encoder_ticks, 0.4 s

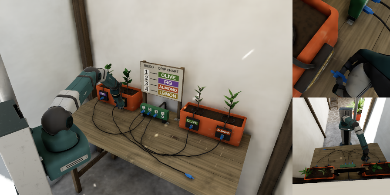R joints -38 73 54 39 120, 619 458 59, 6 70 -71, 22 -70 -68, 3, tips 18 33 107, 18 58 109, 6 46 62. Torso joints 739. Base. Camera -103 -739 847, 58 67 -46, 75 -66 -1
1620,2878,2667,2497,3418,3,18,33,107,18,58,109,6,46,62,739,0,0,2048

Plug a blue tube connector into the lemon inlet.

1625,2916,2600,2521,3393,1,18,43,102,20,46,102,7,46,62,739,0,0,2048
